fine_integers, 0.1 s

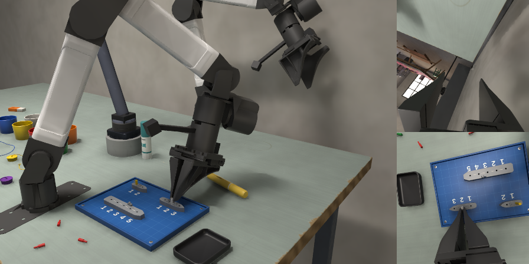R 291 -172 30, -3 -39 -92, -100 9 0, 4. L 366 305 170, 62 -28 -73, 13 96 -26, 75. Camera 657 -656 361, -51 79 -32, 84 54 0
29089,-17228,3041,19059,-20815,3895,408,36627,30542,16988,505,24238,-3811,7500

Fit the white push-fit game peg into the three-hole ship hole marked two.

29086,-17239,3035,18973,-20876,3949,236,36629,30534,16989,507,24239,-3811,7500
